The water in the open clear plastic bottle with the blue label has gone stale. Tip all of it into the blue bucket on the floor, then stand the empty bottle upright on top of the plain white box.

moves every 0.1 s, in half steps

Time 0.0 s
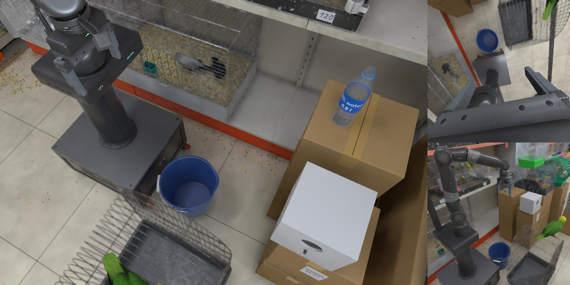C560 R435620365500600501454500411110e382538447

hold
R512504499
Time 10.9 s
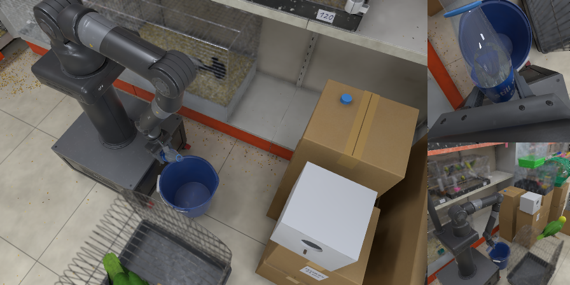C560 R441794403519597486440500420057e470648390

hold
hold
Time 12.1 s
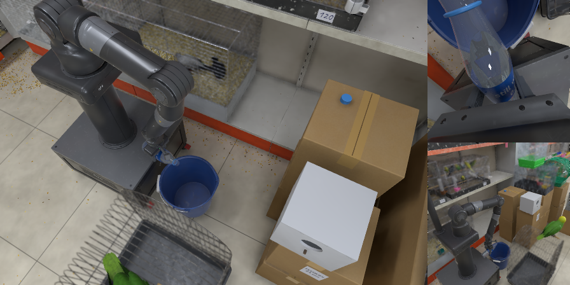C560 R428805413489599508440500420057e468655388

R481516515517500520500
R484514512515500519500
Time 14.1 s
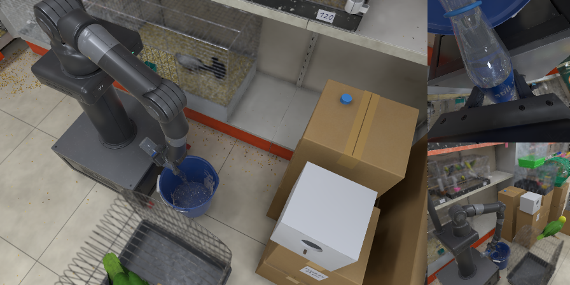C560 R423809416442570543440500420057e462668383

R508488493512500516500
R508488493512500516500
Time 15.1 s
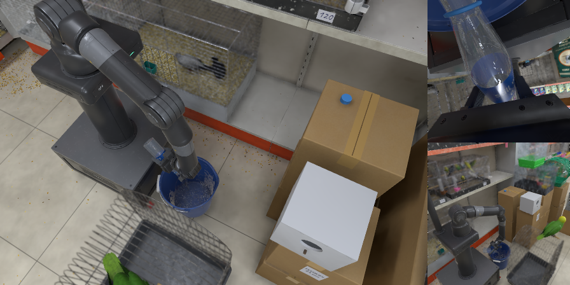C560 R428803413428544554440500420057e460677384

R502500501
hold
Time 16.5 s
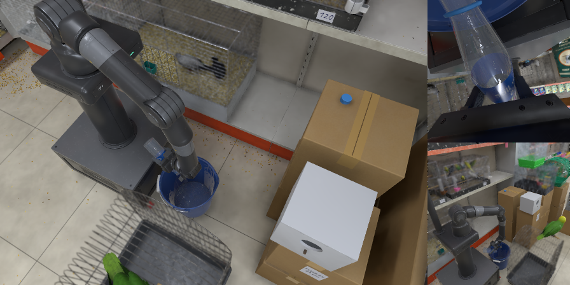C560 R428803413428544554440500420057e460677385

hold
hold
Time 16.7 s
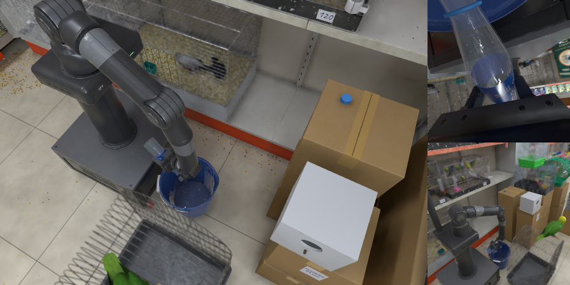C560 R428803413428544554440500420057e460677385

hold
hold
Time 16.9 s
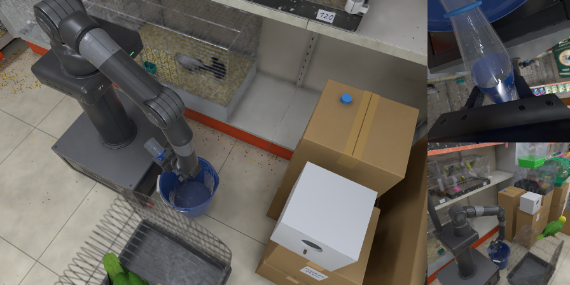C560 R428803413428544554440500420057e460677385

hold
hold
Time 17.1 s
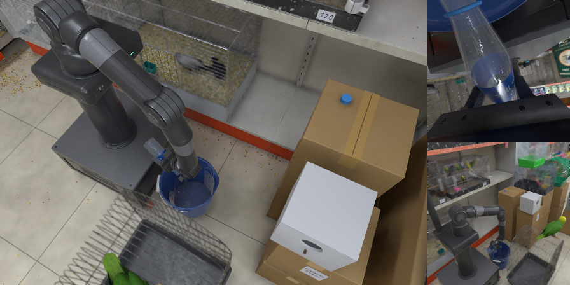C560 R428803413428544554440500420057e460677385

hold
hold
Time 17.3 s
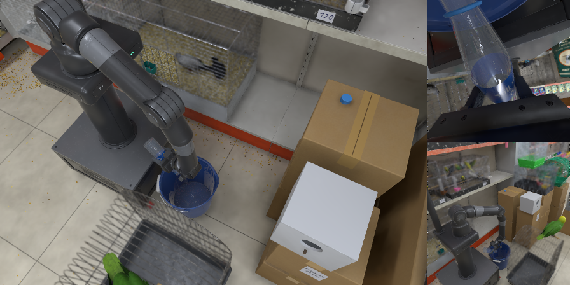C560 R428803413428544554440500420057e460677385

hold
hold
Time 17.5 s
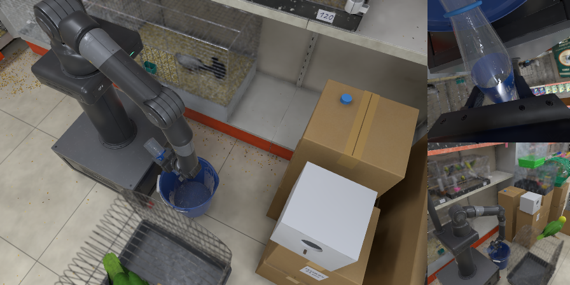C560 R428803413428544554440500420057e460677385

hold
hold
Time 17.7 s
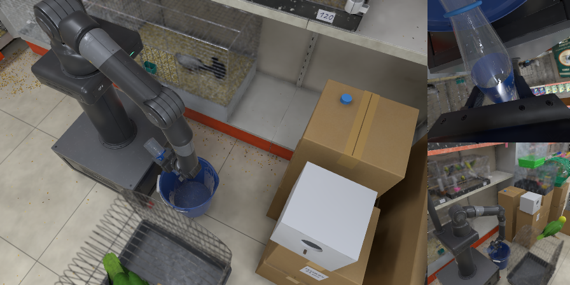C560 R428803413428544554440500420057e460677385

hold
hold
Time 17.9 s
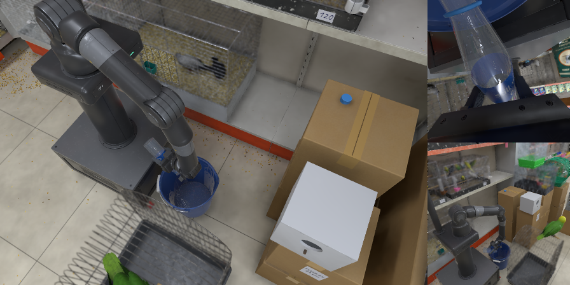C560 R428803413428544554440500420057e460677385

hold
hold
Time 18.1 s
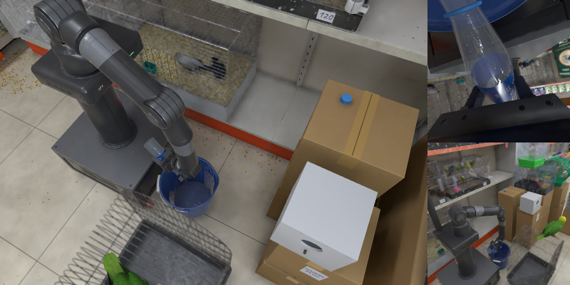C560 R428803413428544554440500420057e460677385

hold
hold
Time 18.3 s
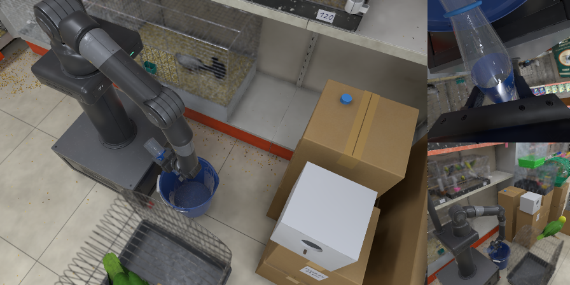C560 R428803413428544554440500420057e460677385

hold
hold
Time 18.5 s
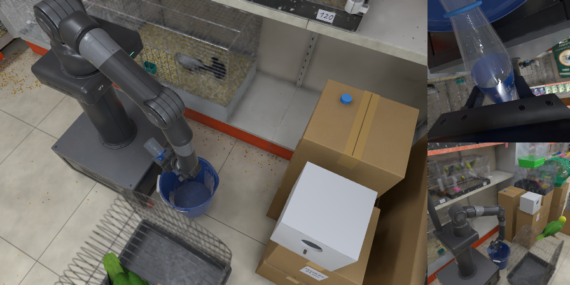C560 R428803413428544554440500420057e460677385

hold
hold
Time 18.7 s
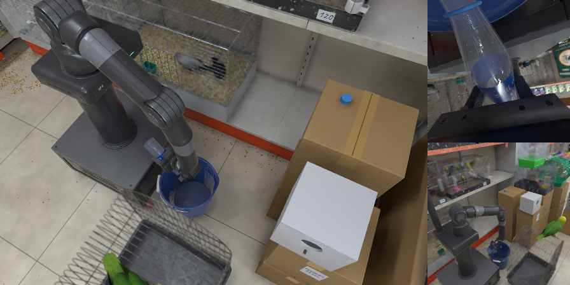C560 R428803413428544554440500420057e460677385

hold
hold
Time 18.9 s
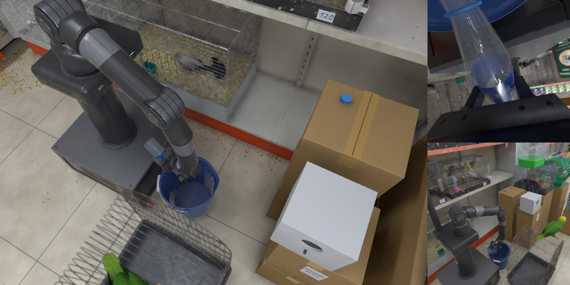C560 R428803413428544554440500420057e460677385

hold
hold
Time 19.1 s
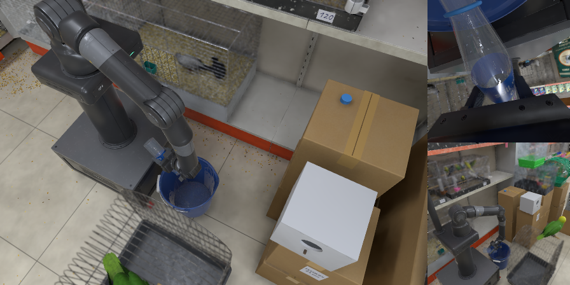C560 R428803413428544554440500420057e460677385

hold
hold
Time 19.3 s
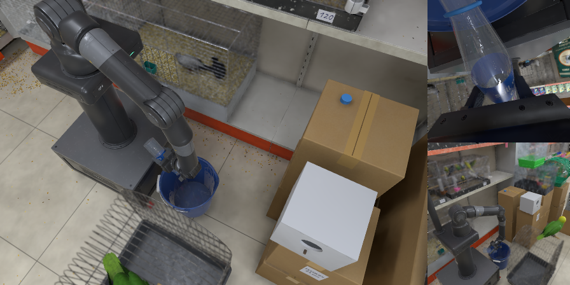C560 R428803413428544554440500420057e460677385

hold
hold
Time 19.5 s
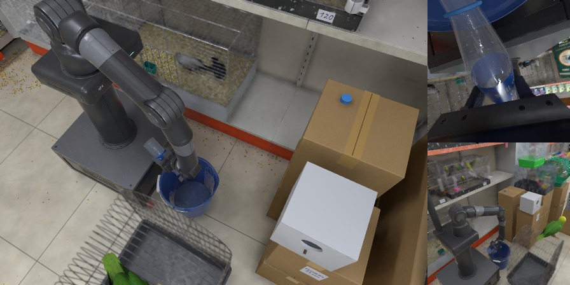C560 R428803413428544554440500420057e460677385

R498490499495500493500
R498482499487500482500
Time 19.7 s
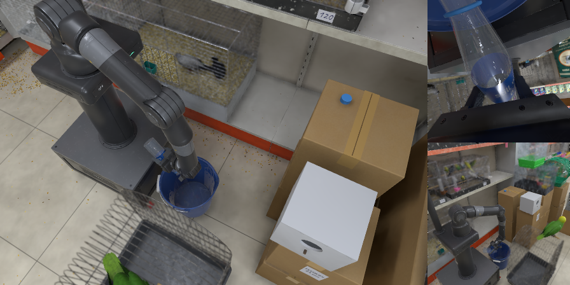C560 R428803413428545554440500420057e460676384

R501472498476500469500
R505468498468500458500
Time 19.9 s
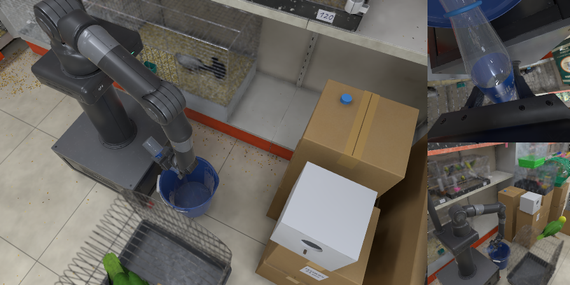C560 R428801413433554551440500420057e462666382

R511464492464500452500
R516462488464500452500
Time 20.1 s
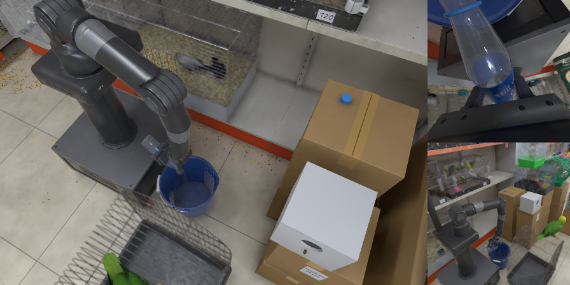C560 R428797412443570543440500420057e464653382

R525460484464500452500
R533454477463500451500
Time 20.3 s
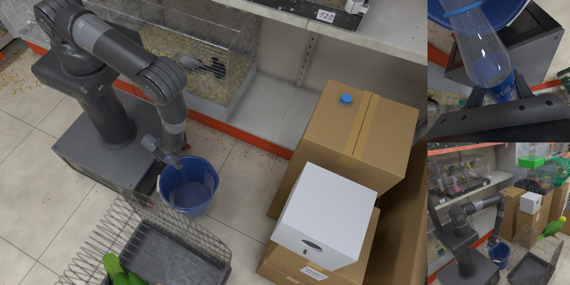C560 R430793411456583533440500420057e465642382

R545438467463500451500
R557422458464500453500
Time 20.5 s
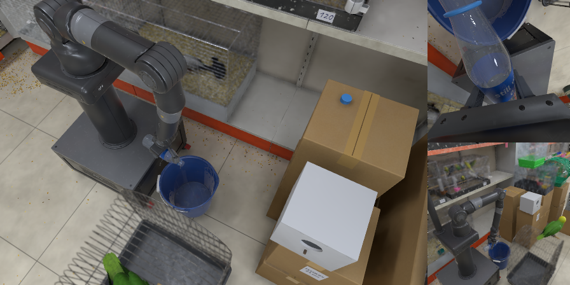C560 R435786407476595518440500420057e466632384

R567404450465500454500
R572394445467500455500
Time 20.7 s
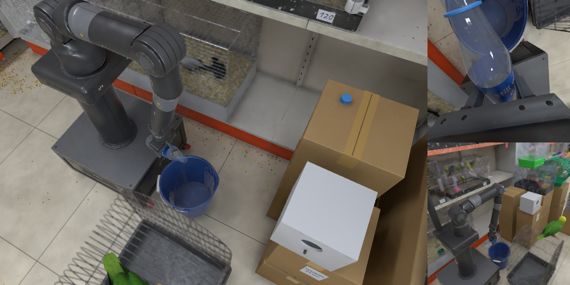C560 R442777403492600506440500420057e466620388

R576386443470500459500
R575386445473500465500
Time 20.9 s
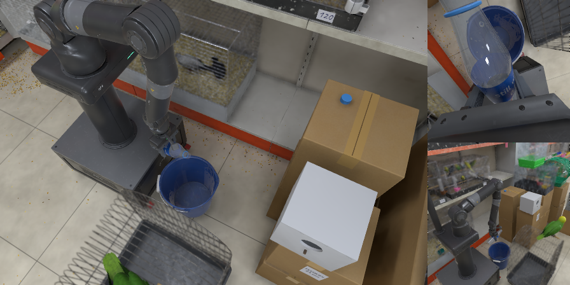C560 R449765397507600495440500420057e463608391

R575384445476500469500
R572384445477500470500
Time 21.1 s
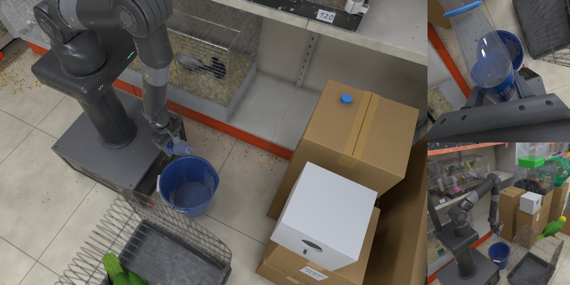C560 R457753391518597486440500420057e460596395

R572382445479500471500
R571382447480500474500
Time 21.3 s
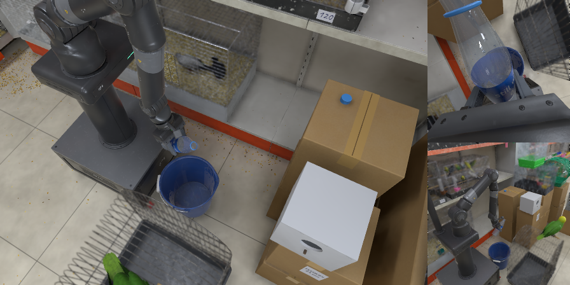C560 R465740386528594479440500420057e454585398

R571382447480500474500
R571382447482500475500
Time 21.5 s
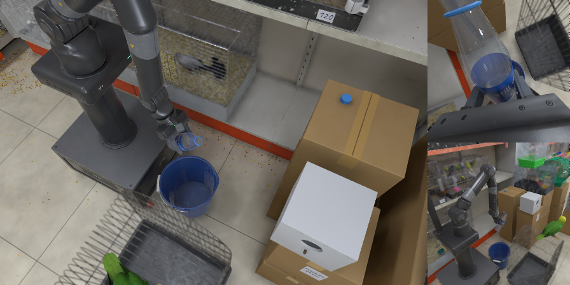C560 R472728380537589473440500420057e449576403

R570380449481500476500
R569380451483500477500
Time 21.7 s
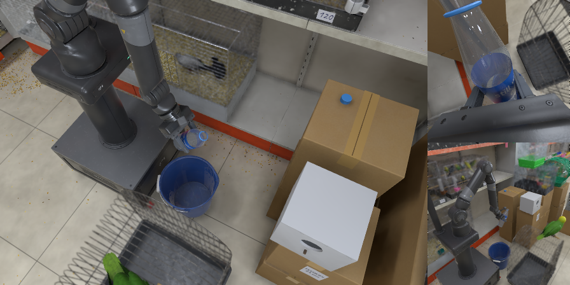C560 R477719376543585469440500420057e443568407

R569380451483500477500
R568380448483500477500
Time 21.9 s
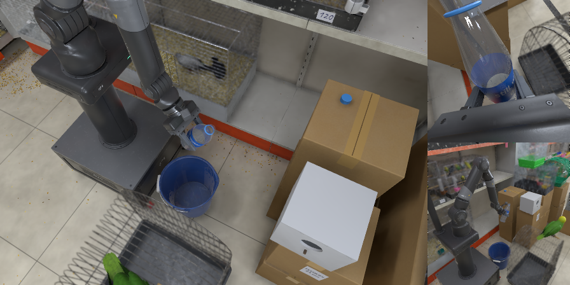C560 R486703370551577462440500420057e437561411

R569380451483500477500
R567380450483500477500
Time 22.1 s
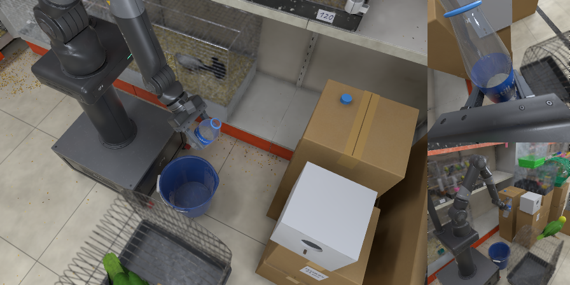C560 R494691364557571458440500420057e432557415

R571382447483500477500
R575386445484500478500
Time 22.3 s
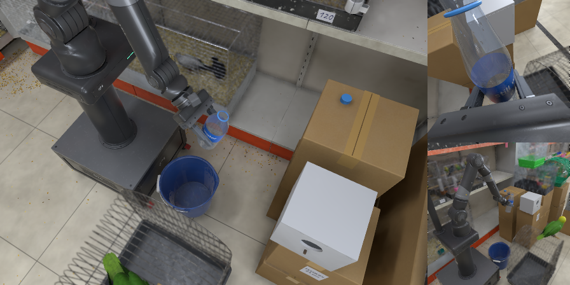C560 R501678359562563453440500420057e427554418

R579394440485500481500
R586404437485500481500
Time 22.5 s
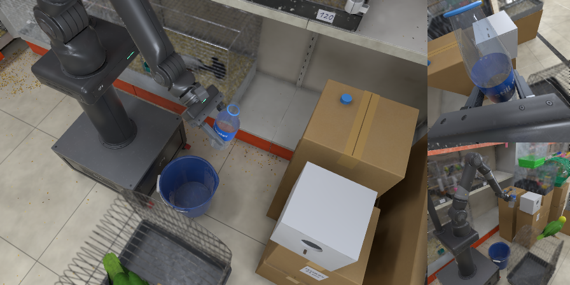C560 R509667353566556450440500420057e426552419

R596420431487500482500
R602434427490500485500
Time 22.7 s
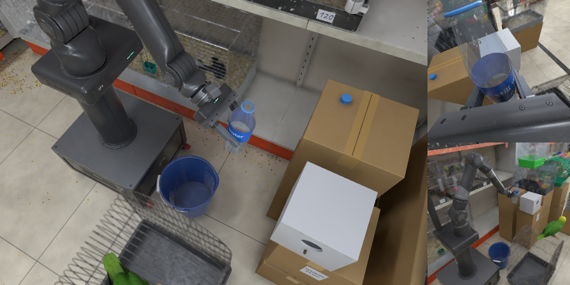C560 R519659346570549448440500420057e427554417

R605452422490500488500
R608470419492498489500
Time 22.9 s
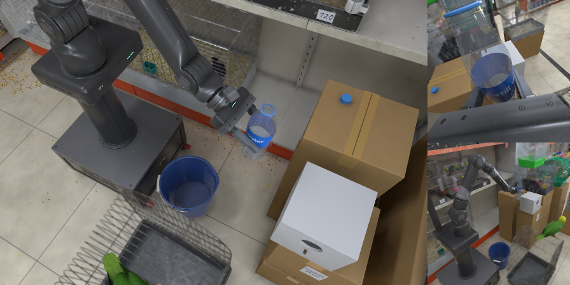C560 R530653338572545446440500420057e432557414

R611492419495498493500
R612504417497500494500
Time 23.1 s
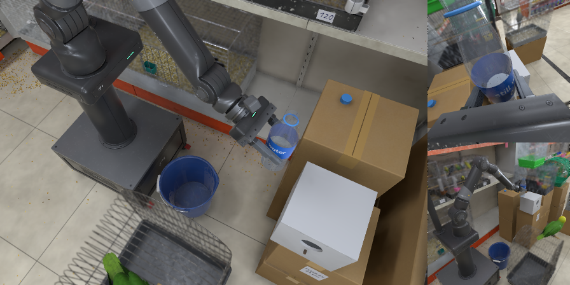C560 R542651329573542446441500419057e438563409

R613512420
R610514420497500496500
